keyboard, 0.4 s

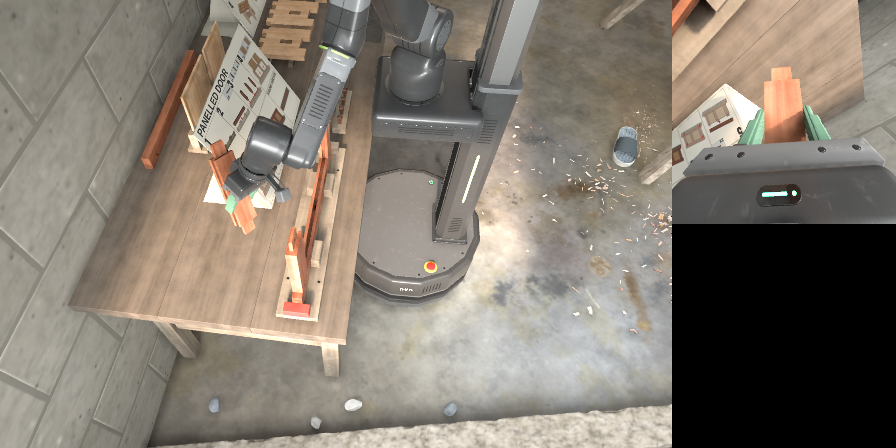R -234 890 654, -40 92 3, -58 -23 -78, 52. Base. Camera 1849, -1 83 55, 100 2 0

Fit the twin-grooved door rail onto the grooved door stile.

> d1 r1 w1 x10 B -28 -70 0.0
